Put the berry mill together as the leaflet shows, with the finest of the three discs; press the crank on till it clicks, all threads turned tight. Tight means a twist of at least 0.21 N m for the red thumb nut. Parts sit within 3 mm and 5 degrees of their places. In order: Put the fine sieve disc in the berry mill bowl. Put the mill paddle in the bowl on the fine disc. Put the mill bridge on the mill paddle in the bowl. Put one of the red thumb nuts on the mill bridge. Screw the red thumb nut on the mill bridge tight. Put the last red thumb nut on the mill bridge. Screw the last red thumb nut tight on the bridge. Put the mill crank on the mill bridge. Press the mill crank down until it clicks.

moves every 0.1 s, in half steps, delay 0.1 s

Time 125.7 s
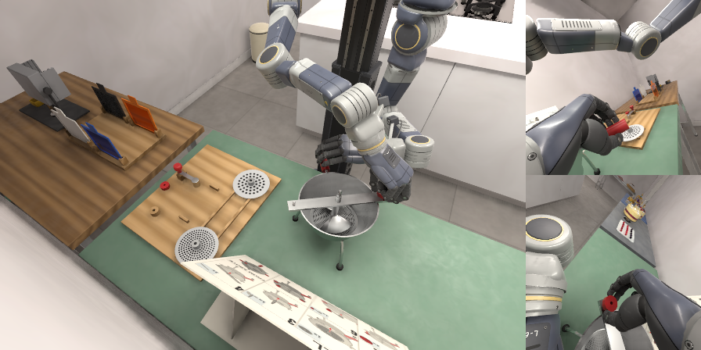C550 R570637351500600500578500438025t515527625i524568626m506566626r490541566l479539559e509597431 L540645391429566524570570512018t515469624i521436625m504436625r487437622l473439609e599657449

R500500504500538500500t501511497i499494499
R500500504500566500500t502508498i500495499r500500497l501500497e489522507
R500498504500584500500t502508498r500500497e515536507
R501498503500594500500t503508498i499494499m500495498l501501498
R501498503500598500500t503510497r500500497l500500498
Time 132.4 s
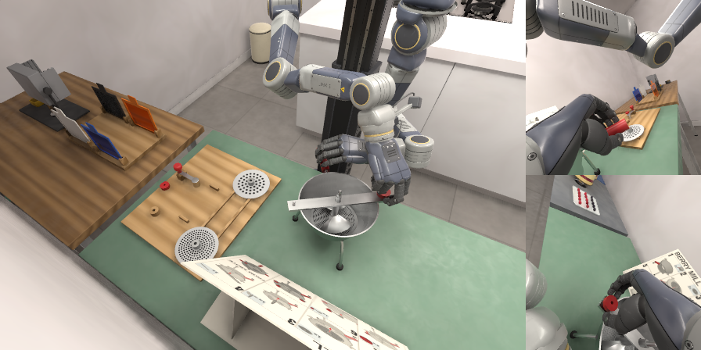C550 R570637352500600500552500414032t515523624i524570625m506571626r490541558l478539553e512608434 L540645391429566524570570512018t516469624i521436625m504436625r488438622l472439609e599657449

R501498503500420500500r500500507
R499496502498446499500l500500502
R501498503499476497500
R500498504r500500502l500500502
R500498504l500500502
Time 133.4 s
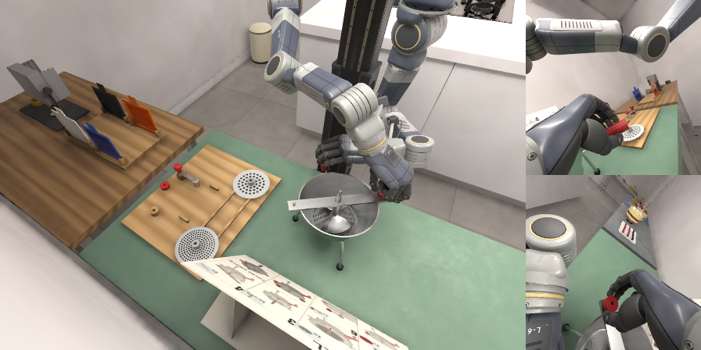C550 R570637352500600500580500440025t515527625i524566626m506567626r491540566l478539560e514603432 L540645391429566524570570512018t516469624i521436625m504436625r488438622l472439609e599657449

R498498503500506500500t501505499m500497499l500500499
R498498503500508500500t502510498i499497499m500495498r499500498l501501498
R500500504500532500500t501511497i499496498m500493498r500500497l501501497e500524507 Lt499489497m500503500l501502499
R500500504500568500500i499495499e510544514
R498498503500590500500t501509498i499495499m499493498r500500497l501500497
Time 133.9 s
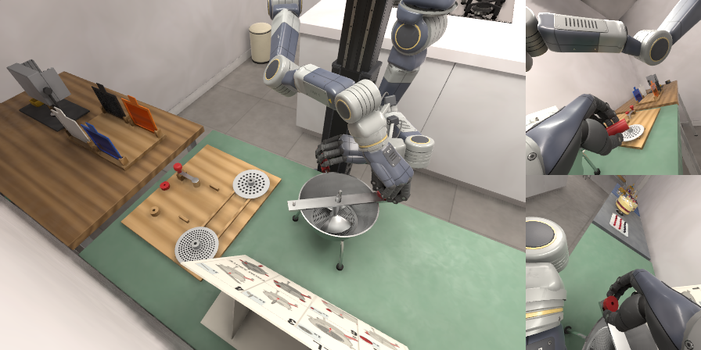C550 R570637352500600500566500425022t515529624i524565625m507566626r490540564l479540558e513606433 L540645391429566524570570512018t516469624i521436625m504436625r488438622l473439609e599657449

R498498503500596500500t501510498i499494499m499492498r500500497
R499498502500598500500t501511497i499493498m499491497l500500498
R499498502500600500500t501512497r500500497l500500498
R498498503499594502500l500500498
R498498503499582502500r500501497l500501498
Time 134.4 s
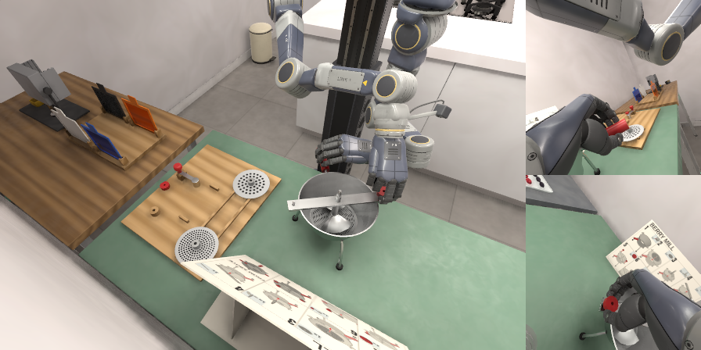C550 R570637352500600500482500402021t515529624i524564625m506566626r491540560l479540554e522609434 L540645391429566524570570512018t516469624i521436625m504437625r488438622l473439609e599657449

R498498503500556500500l500501498
R498498503500526500500
Rr499501498l500501499
hold
hold
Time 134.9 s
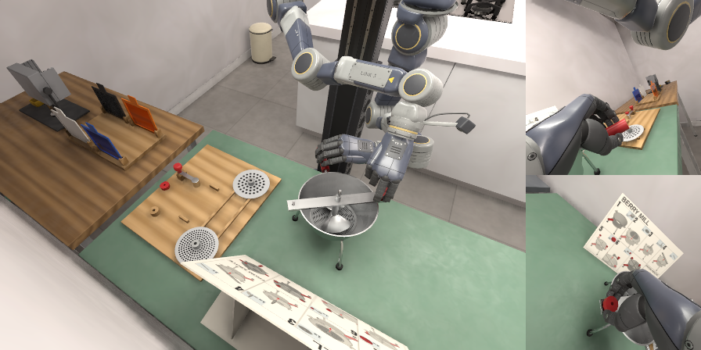C550 R570637352500600500450500414021t515529624i524564625m506566626r490541556l478541552e533603434 L540645391429566525570570512018t516469624i521436625m504437626r488437622l473439609e599657449

R500498504500494500500t500506499i499497499m500496499r501500500
R500498504500488500500t500499500i500501500m500501500r501500501l500499500
R498498503500464500500t500498500i500502500m500502500
R499500502501428498500t499497500i500503500m500503500
R499500502501406498500t499496500i500503500m500504500
R500498504499398497500i500503500e431526505
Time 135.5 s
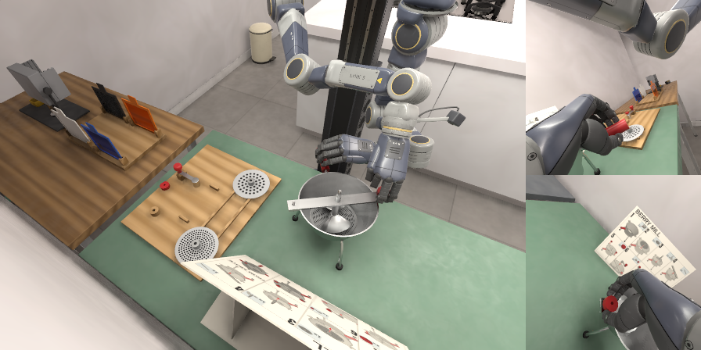C550 R570637352499600500476500403026t516526625i524567626m506568626r491541557l478540552e526608434 L540645391429566524570570512018t516469624i521436625m504437626r488437622l473439609e599657449

R501498503499398497500
R501498503498402499500r500499501l501500501 Li499506498m500503498l499501500
R501496503498408499500r499499502l500500503
R499496502499416497500r499499506l500499503
R502496501499440497500l500499506
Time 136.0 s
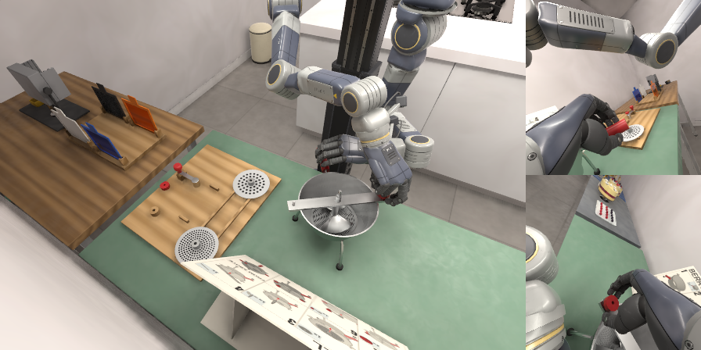C550 R570637352499600500563501422032t515523625i524570626m506571626r491541558l478540553e515609434 L540645391429566524570570512018t515469624i521436625m504437625r488437622l472439609e599657449

R503496502498472499500m500499499r500499504
Rr500500502
Rr500500502l501500502
Rr500500502
R498500503500502500500t500506500i499494500m500495500r500500502 Ll501502499
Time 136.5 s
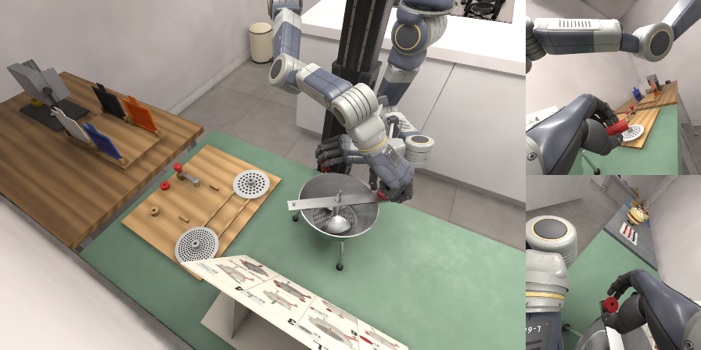C550 R570637352500600500582500442032t515523625i524570626m506570625r490540565l479539559e517605433 L540645391429566524570570512018t515469624i521436625m504437625r488437622l472439609e599657449

R498500503500504500500
R498500503500506500500t500506500i500494500
R498498503500508500500i500496500m500501500
R498498503500508500500t500505499i500497499m500497499 Ll500501500
R498500503500506500500t501510497i499495498m500494498r500500497l500500498
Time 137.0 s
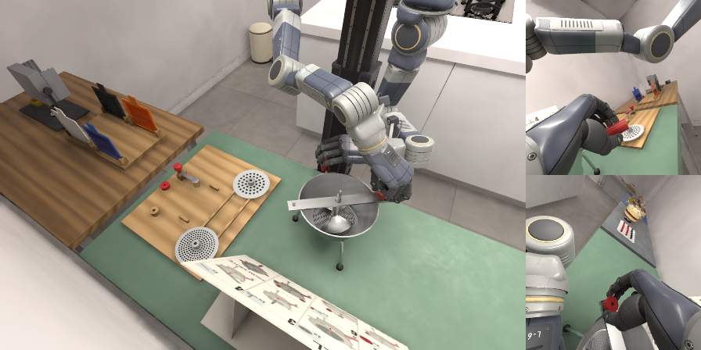C550 R570637352500600500579500438024t515528625i524565626m506568626r490540566l479539559e516606433 L540645391429566524570570512018t515469624i521436625m504437625r488437622l472439609e599657449

R498500503500526500500t501511497i499494498m500493498e500520507
R498498503499562502500t501508497i499495498m500494498r500500497l501500497
R500498504499586502500t501508498r500500497l501501497
R500498504500596500500t501509498r500500497
R498498503500598500500t501510498i499494499m500493498r500500497l500500498 L501500503
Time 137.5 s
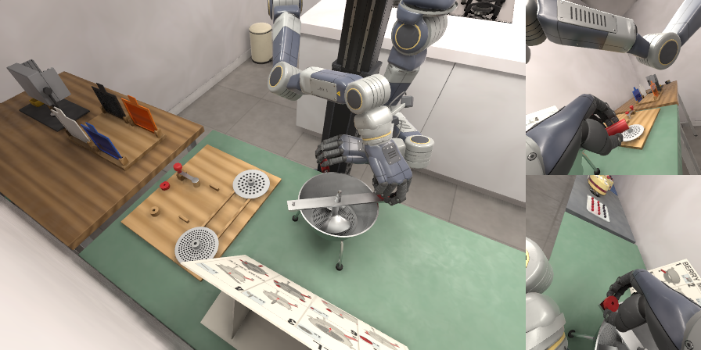C550 R570637352500600500540500408022t515529624i524565625m506567625r490540562l479540556e516612435 L540645391429566524570570512018t515469624i521436625m504436625r488437622l472439609e599657449

R499498502500600500500t502511497i499493498m500492497r500500497l500500498
R501498503500596500500t501511497l500500498
R500498504500584500500r500501497l500501498
R500498504499562502500l500501498
R500498504499532502500
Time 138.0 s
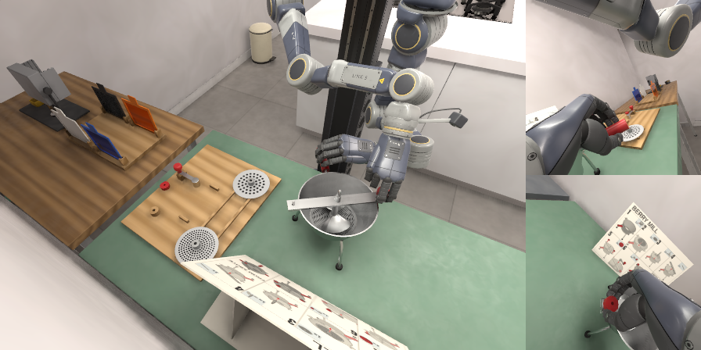C550 R570637352500600500458500409022t516529624i524564625m507567625r490540558l479540553e530607435 L540645391429566525570570512018t515469624i521436625m504436625r488437622l472439609e599657450

hold
Rr500501499l500501499
hold
R498498503501496498500t500507498i499496499m500496499
R498498503501492498500t500501500i500499500m500499500r500499501l500499501
R498498503500470500500t500499500i500501500m500501500
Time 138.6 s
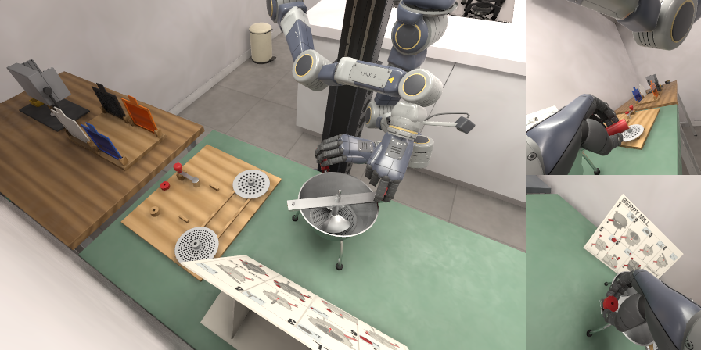C550 R570637352500600500451499413022t516529624i524564625m507567625r490541556l478542551e534604435 L540645391429566524570570512018t515469624i521436625m504436625r488437622l472439609e599657450

R500498504500434500500t500497500i500503500m500503500
R500498504501408498500t499497500i500504500m500504500
R498498503501400498500t499497500
R499498502500400500500m500501500
R501498503500402500500m500499500
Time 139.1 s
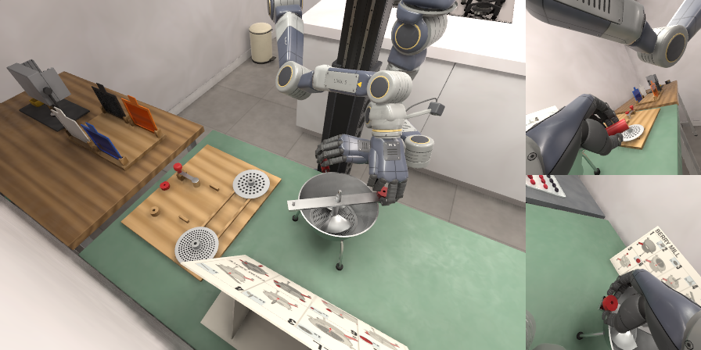C550 R570637352500600501510501401030t516525625i525569626m507571625r491540557l478541552e521612436 L540645391429566524570570512018t515469624i521436625m504436625r488437622l472439609e599657450

R501498503499406497500t500499500r500500501
R502496501499416497500r500500502l500500502
R501496503499434497500t499499500i499501500r500501505l501498503
R502496504498464499500r500500504l501499505
hold
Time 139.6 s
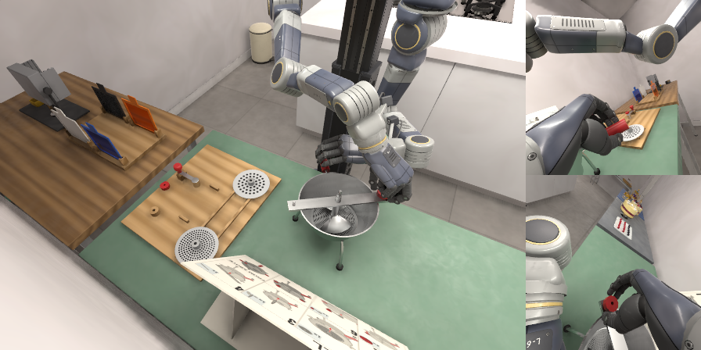C550 R570637352500600500579500438031t516524625i524570626m507570625r491540559l478540554e518607433 L540645391429566524570570512018t515469624i521436625m504436625r488437622l472439609e599657450

Rr500500502l500500503
Rr500500502
R498500503500502500500t500506500i500494500m500495500r499500504l500500502
R498500503500504500500
R499498502500506500500i500494500m500498500
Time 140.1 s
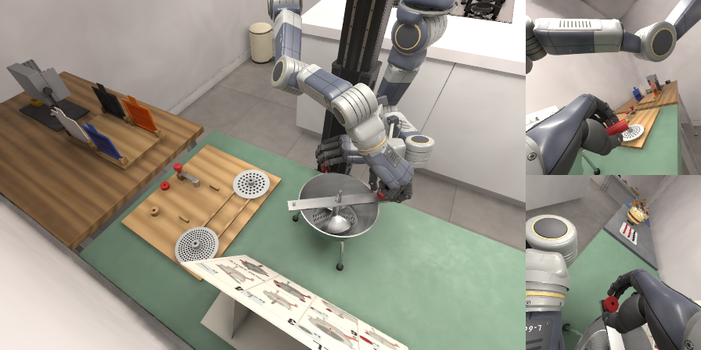C550 R570637352500600500581500442027t515526625i524568626m507568626r490540565l478539559e519606433 L540645391429566524570570512018t515469624i521436625m504436625r488437622l472439609e599657450

R498498503500508500500t500501500i500498500
R498500503500508500500t500505498i499497499m499496498r500500499
R498500503500506500500t501510497i499495498m499493497r500500497l501500498
R498500503500520500500m499493498
R498498503500554500500r500500497l501500497
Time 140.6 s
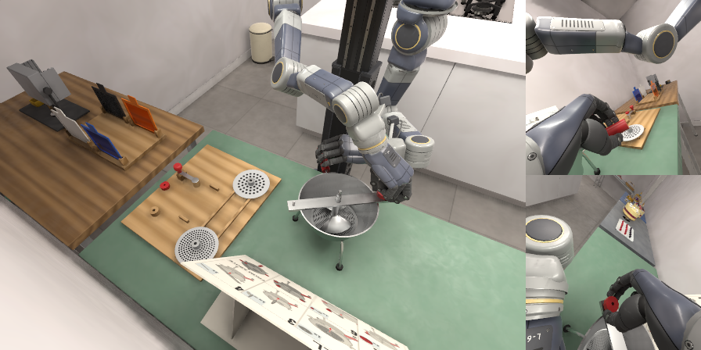C550 R570637352500600500577500436023t515528624i524565625m506567625r490540564l479539558e518608434 L540645391429566524570570512018t515469624i521436625m504436625r488437622l472439609e599657450

R500498504500582500500r500500497e492526509
R500498504500594500500i499495499l501500498
R500498504500598500500t501510498i499494499m500493498r500500497l500500498
R500498504500600500500t501511497i499493498l500500498
R499498502500598500500m500492497r500501497l500500498
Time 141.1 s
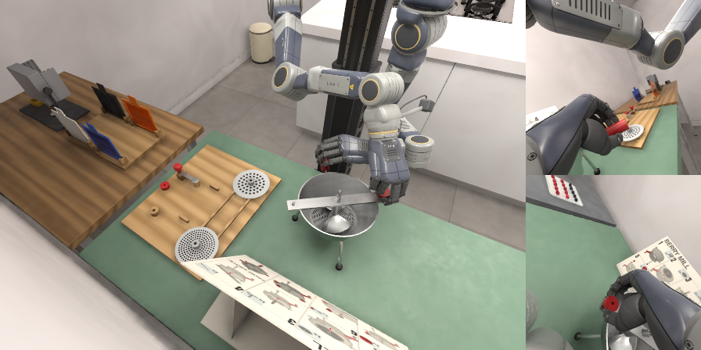C550 R570637352500600500508500400022t515529624i524566626m506567626r490540561l479540555e519612436 L540645391429566524570570512018t515469624i521436625m504436625r488437622l472439609e599657450

R499498502500588500500r500501497l500501498
R500498504499568502500l500501498
R499498506499538502500m500493498r500501498l500501498
R497498505500512500500
R497498505
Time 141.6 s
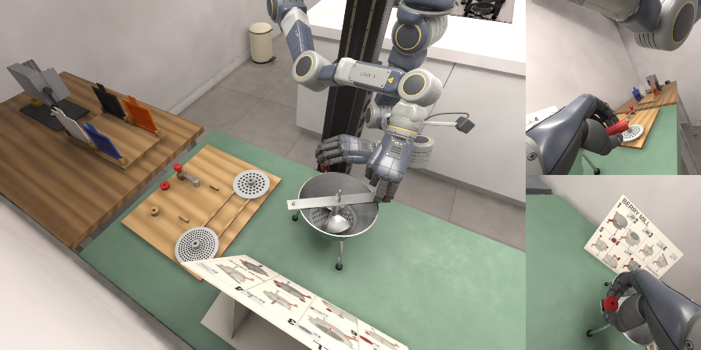C550 R570637352499600499450499413022t516529624i524565625m506567625r490541557l478541552e534605435 L540645391429566525570570512018t515469624i521436625m504436625r488437622l472439609e599657450

Rr500501499l500501499
Rt500508498i499496499m500495498
R498498503500492500500t500502500i500499500m500499500r499500500l500500501
R498498503501476498500t500499500i500501500m500501500r500499501l500499501
R500500504503442499500t500498500i500502500m500502500
R500500504502412501500t499497500i500503500m500503500e430538503
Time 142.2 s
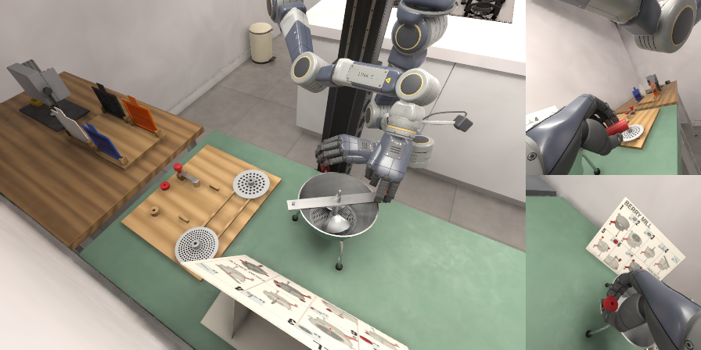C550 R570637352500600499456499410024t517528624i524566626m507568626r490541557l478541552e532606435 L540645391429566524570570512018t515469624i521436625m504436625r488437622l472439609e599657450

R498498503500400500500
R501498503499398497500
R501498503499400497500 Lt501489497i500506499m501503499r500503499l499501500
R501496503499406497500t500499500r500500501l501500501
R502496501499414497500t499499500r500500503l500500503
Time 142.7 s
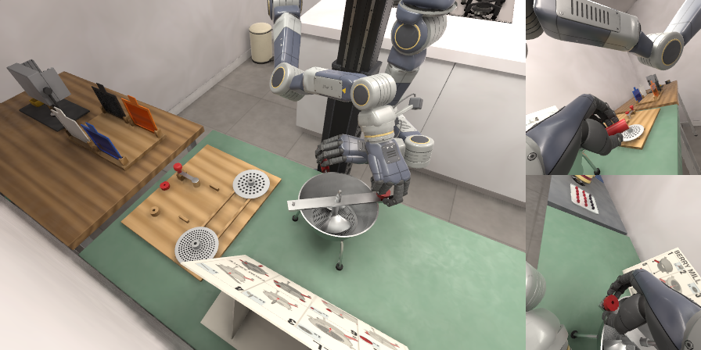C550 R570638352499600500542501409030t516525624i524569626m507570626r490541557l478541552e517613436 L540645391429566524570570512018t515469624i521436625m504436625r487437622l472439609e599657449

R502496501499428497500i499501500r500499503l501499503
R501496503498458499500t499499500r500499506
Rl501498503
Rr500500504l501499503 Ll500502500
R498498503500500500500
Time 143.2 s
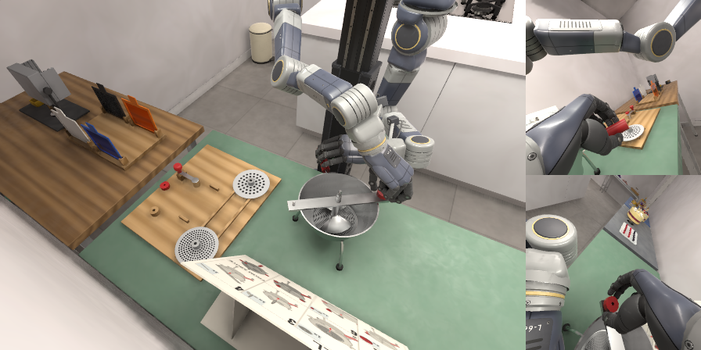C550 R570637352500600500582500442031t515524624i523570626m507570626r490540564l479539556e518606433 L540645391429566524570570512018t516469624i521436626m505436625r487437622l472439609e599657449

Rr500500502l500500502
hold
Rt500505500i500494500m500494500l500500502
R501498503500504500500
R501500503500506500500i500494500m500494500
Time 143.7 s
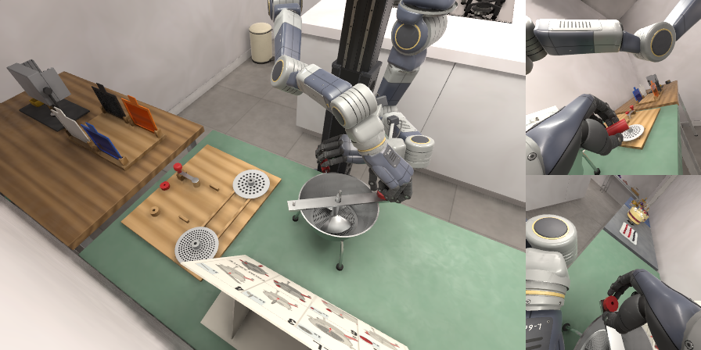C550 R570637352500600500581500442027t515526624i524568626m507568626r490540566l479539559e518606433 L540645391429566524570570512018t516469624i521436626m505436625r487437622l472439609e599657449

R498500503500506500500t500501500i500498500m500498499
R498500503500506500500t501506499i500497499m500496498r500501499l500500499
R498500503500508500500t501511497i499495498m499494497r500500497l501500497
R498500503500516500500t501514496i499493498m499493497
R498500503500546500500r500500497
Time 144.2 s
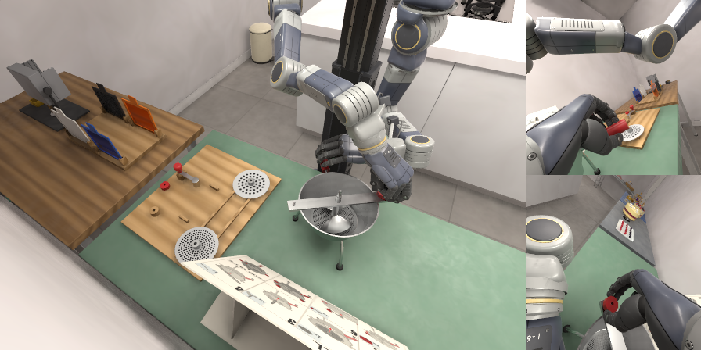C550 R570637352500600500577500436023t515528624i524565626m506566625r490540564l479539558e518607433 L540645391429566524570570512018t516469624i521436626m505436625r487437622l472439609e599657449

R500498504499578502500t502512497i499492498m500493498r500500497l501500497
R500498504499594502500
R500498504500598500500r500500497
R501498503500600500500r500500497l500500498
R499498502500598500500e555468491
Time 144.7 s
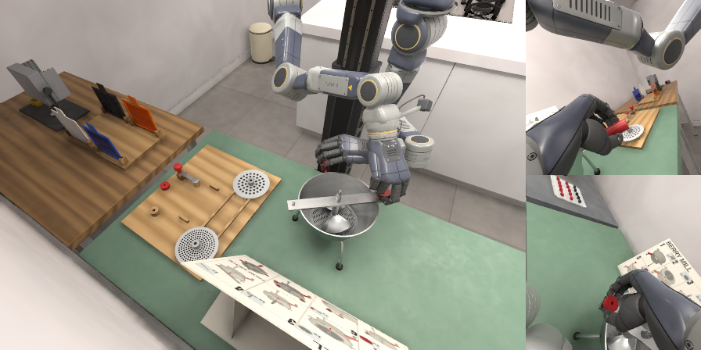C550 R570637352500600500511500401022t515529624i524566626m506566626r491540560l480539555e519613436 L540645391429566524570570512018t516469624i521436626m505436625r487437622l472439609e599657449

R499498502500588500500
R498498503500574500500t502512497r499501498l500501499
R500498504500544500500 Lt500489497l501502499
R500498504499516502500
Rr500501499l500501499
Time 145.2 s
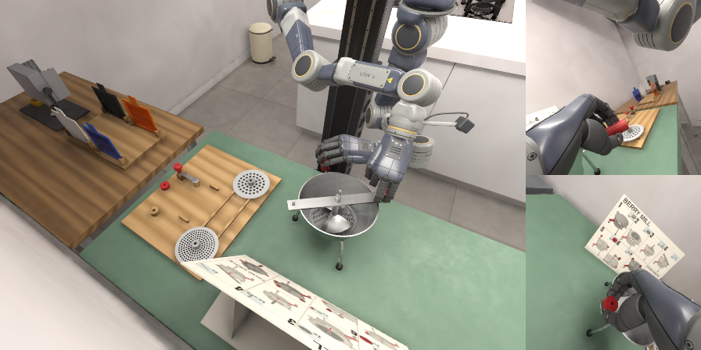C550 R570637352500600500450500413022t515528624i524565626m506566626r490540558l479540552e533604434 L540645391429566524570570512018t516469624i521436626m505436625r487437622l472439609e599657449

hold
R498498503t501509498i499494499m500495499
R498498503500494500500t500503499i500498499m500498499
R498498503501482498500t500499500i500501500m500501500r500499500l500499501
R498500503501450498500t500498500i500502500m500502500
R500500504500418500500t499497500i500503500m500504500
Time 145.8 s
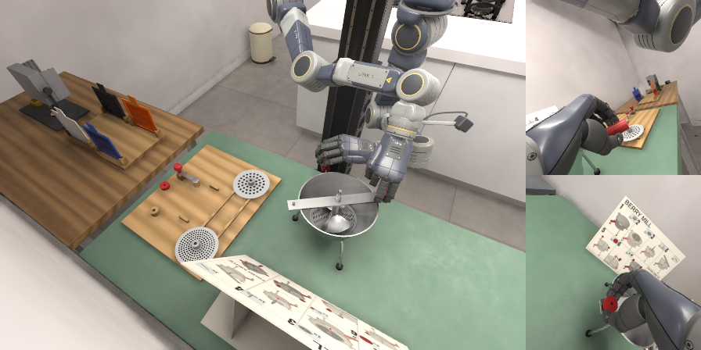C550 R570637352500600500455500410024t516527624i525566626m506566626r490541557l478540552e532605434 L540645391429566524570570512018t516469624i521436626m505436625r487437622l473439609e599657449

R500498504500402500500t499497500i500503500m500504500
R501498503500400500500e441516504
R501498503498402499500r500500502l500500503
R501498503499404497500i499501500r500501505
R499498502501412498500i499500500r500500505
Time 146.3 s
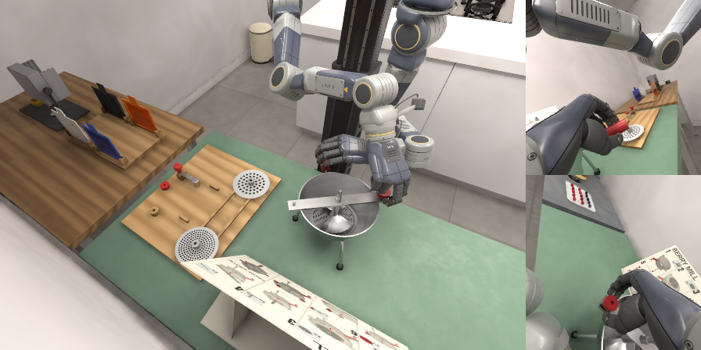C550 R570637352499600500539500408031t515524624i524570626m506570626r490540557l478540553e517612435 L540645391429566524570570512018t516469624i521436626m505436625r487437622l473439609e599657449

R500496500500424500500l501500502
R502496501498452499500r500500502
R501498506498482499500r500500502l500500502
Rr500500502l500500502
R498500503500500500500r500500502
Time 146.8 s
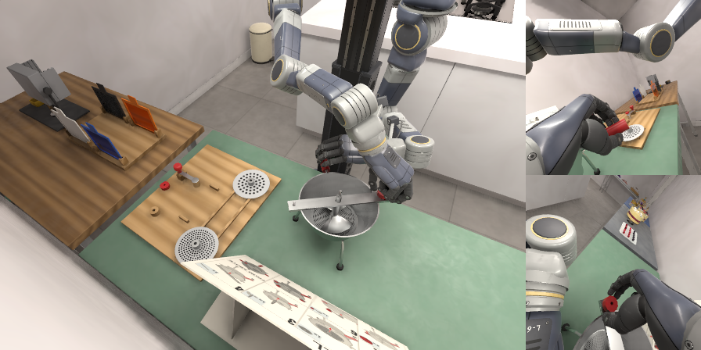C550 R570637352500600500582500442032t515524624i523570626m506570626r490540563l478539557e518606433 L540645391429566524570570512018t516469624i521436626m505436625r487437622l473439609e599657449

Rr500500502l500500502
hold
Rt500503500i500495500m500496500l501500501
R500498504500502500500t500505500i500494500m500494500
R500498504500506500500i500493500
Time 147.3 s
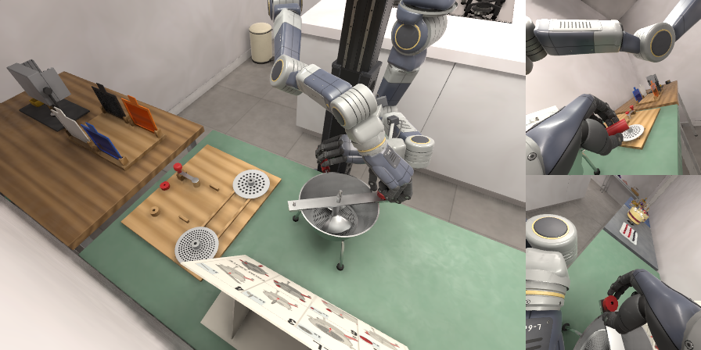C550 R570637352500600500581500442028t515525624i524568626m506569626r490540566l479539559e518606433 L540645391429566524570570512018t516469624i521436626m505436625r487437622l473439609e599657449

R498498503500508500500t500504500i500498499m500494499 Ll500501500
R498498503500508500500t500503499i500496499m500497499
R498500503500506500500t501508498i499495498m500496498r500500498l500500498
R498500503500510500500t502513496i499492498m500494497r500500497
R498498503500540500500l500500497
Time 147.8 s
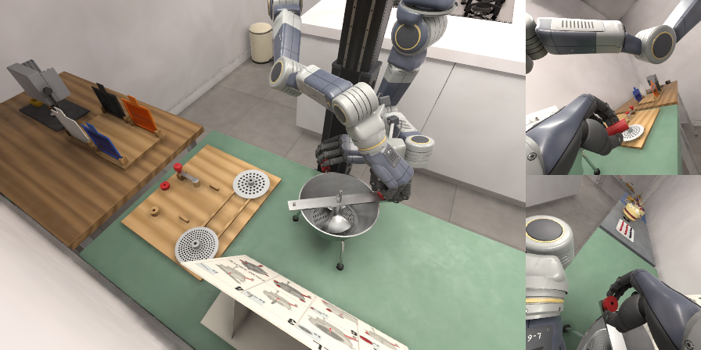C550 R570637352500600500577500437023t515527624i524565626m507566626r490540565l479539558e517607433 L540645391429566524570570512018t516469624i521436626m505436625r487437622l472439609e599657449

R498498503500574500500i499492498m499493497r500500497
R500498504500592500500r500500497l501500498
R501498503500598500500l501501498
R501498503500598500500r500500497l501501498
R499498502499598502500
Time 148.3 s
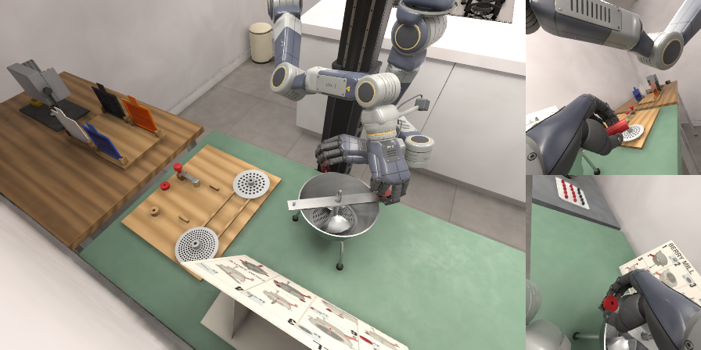C550 R570637352500600500515500401022t515528624i524565626m506566625r491540561l479540555e518613436 L540645391429566524570570512018t516469624i521436626m505436625r487437622l472439609e599657449

R499498502499592502500m500493498r500500497l500500498
R498498503500580500500
R498498503498550499500r499501498l499500498
hold
R498496503500504500500
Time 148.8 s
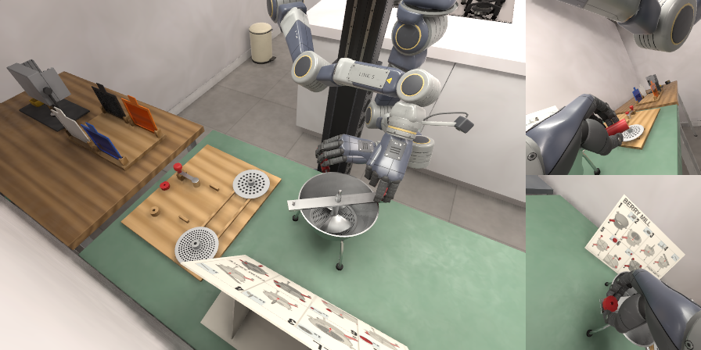C550 R570637352500600499450499413022t515528624i524565626m506565625r490540557l479540552e533605435 L541645391429566524570570512018t516469624i521436626m505436625r487437622l472439609e599657449

Rm500494498r500501499l500501499
R500498504
Rt501511497i499493498m500495498
R500498504500494500500t500504499i499497499m500498499
R498498503500486500500t500499500i500501500m500501500r500499501l500499501
R499498502500458500500t500498500i500502500m500502500e458522500
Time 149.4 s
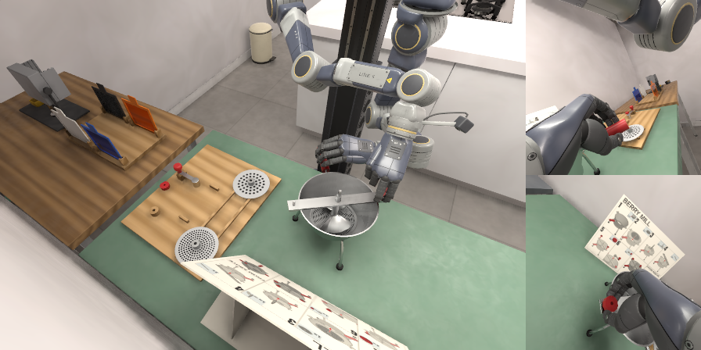C550 R570637352500600500453500412023t516527624i524565626m506565625r490542556l478541551e533605435 L540645391429566524570570512018t516469624i521436626m505436625r487437622l472439609e599657449

R501498503500422500500t500497500i500503500m500503500
R500500504500404500500i500503500m500503500
R500500504500400500500t500499500
R501498503500402500500i500502500m500502500r500500501
R499496502500404500500r500500502l501500502
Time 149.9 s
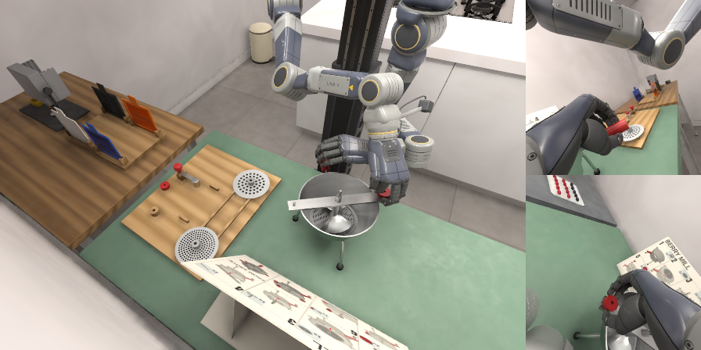C550 R570638352499600500527500404030t516524624i524569626m506569625r490540557l478540552e519612436 L540645391429566524570570512018t516469624i521436626m505436625r487437622l472439609e599657449

R499496502501410498500r500501505l501499505
R501498503499418497500t499499500r500500504l501499505
R501498503498446499500
R500498504498478499500r500500502
R500498504r500500502l500500502
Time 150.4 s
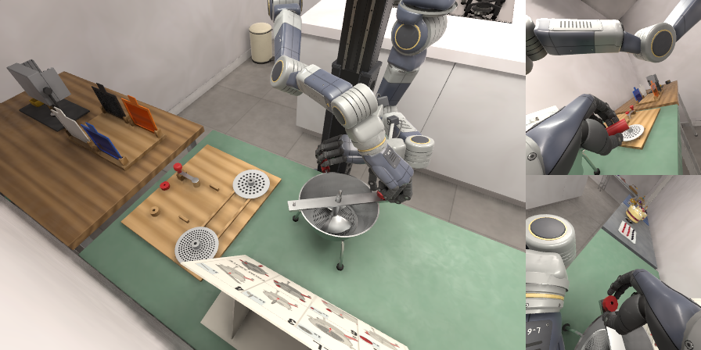C550 R570637352500600500581500442032t515524624i524570626m506570625r490541562l479539557e518606433 L540645391429566524570570512018t516469624i521436626m505436625r487437622l472439609e599657449

hold
Rt500501501i499497500m500498500r500500503l500500502
R501498503500502500500t500504501i499494500m500495500
R501498503500504500500m500495500
R500498504499506502500t500506500i500494500m500495500
R498500503499508502500t500502499i500498499m500499499
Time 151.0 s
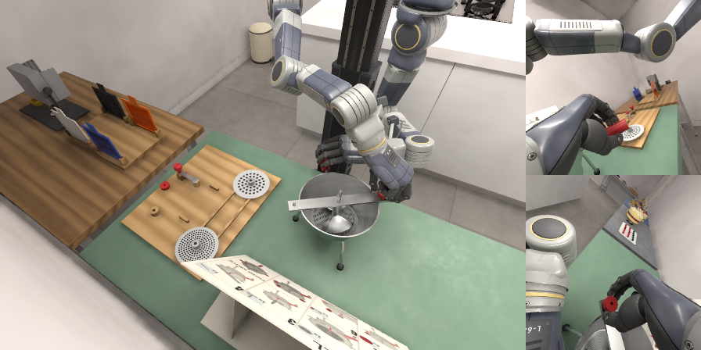C550 R570637352501600500581499441025t515526625i523566626m506567626r490541566l478539560e518606433 L540645391429566524570570512018t516469624i521436626m505436625r487437622l472439609e599657449

R498500503500508500500t501507498i500496499m500497499r500500499l501500499
R498500503500508500500t501511497i499494498m500495498r500500497l501500497
R498500503500534500500t502514496i499493498m500493497
R498500503502572501500i499493498r500500497e502536515
R498498503500592500500i499493498r500500497l501500498
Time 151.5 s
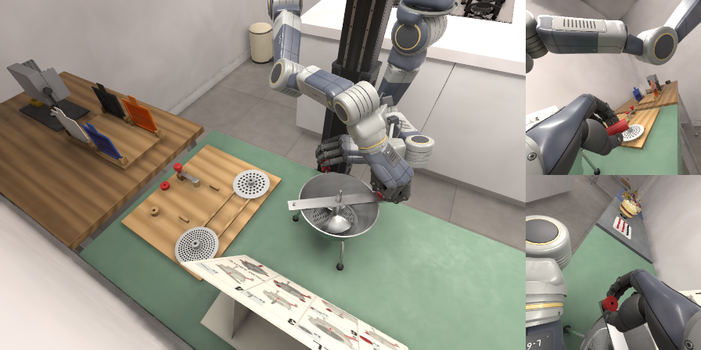C550 R570637352500600500571500430022t515528624i524565625m507566625r490541564l479539557e517609434 L540645391429566524570570512018t516469624i521436626m505436625r487437622l472439609e599657449

R500498504500598500500m499493498l501500498
R500498504500600500500r500500497l500500498
R499498502500598500500r500500497l500500498
R499498502499592502500
R499498502499582502500r500501497l500501498
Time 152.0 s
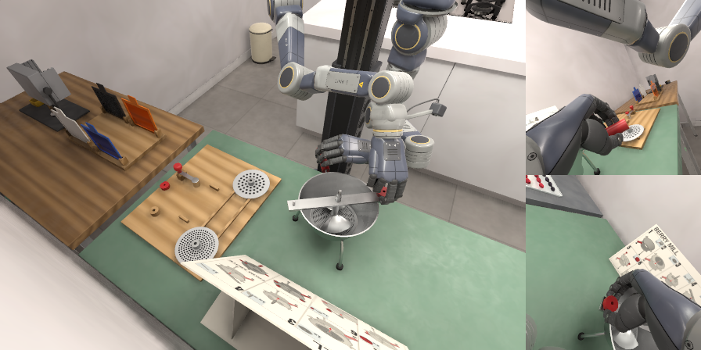C550 R570637352500600500489500401022t515529624i524565625m506566625r491540560l479539554e525612436 L540645391429566524570570512018t516469624i521436626m505436625r487437622l472439609e599657449

R498498503498554499500
R498496503498522499500
Rr499501499l500501499
R498498503 Lt499489497i500507498m499502500
Rt501511497m500494498
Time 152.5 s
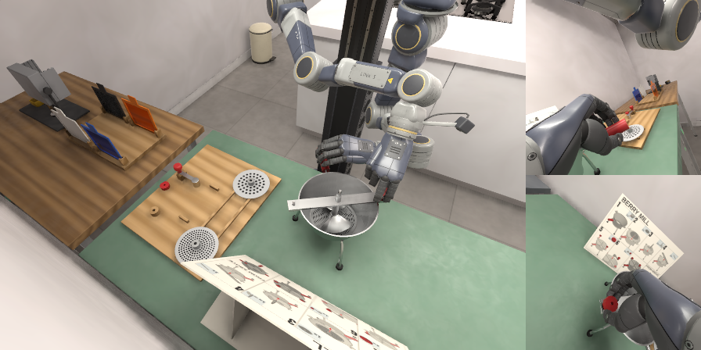C550 R570637352500600499450500414022t515528624i524564625m506565625r490541557l479541552e535605435 L540645391429566524570570512018t516469624i521436626m505436625r487437622l472439609e599657449

R500498504500494500500t500505499i499497499m500497499
R500498504500488500500t500499500i500501500m500501500r501499500l500499501
R500498504500462500500t500498500i500502500m500502500
R498500503502426501500t500497500i500503500m500503500
R498500503500404500500t499497500i500503500m500503500e431538505
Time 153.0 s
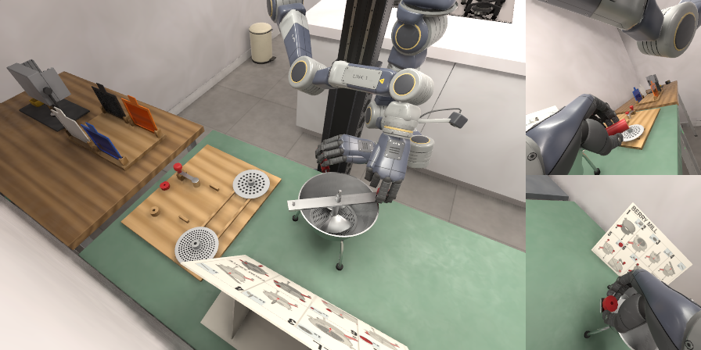C550 R570637352500600500470500405026t516526624i524567626m506567625r491541557l478540552e531608435 L540645391429566524570570512018t515469624i521436626m504436626r487437622l472439609e599657449

R501498503501400498500
R501498503500400500500t500499500
R501498503500400500500i500501500r500500501l501500501
R501498503501406498500r500499504l500500503
R499496502499418497500
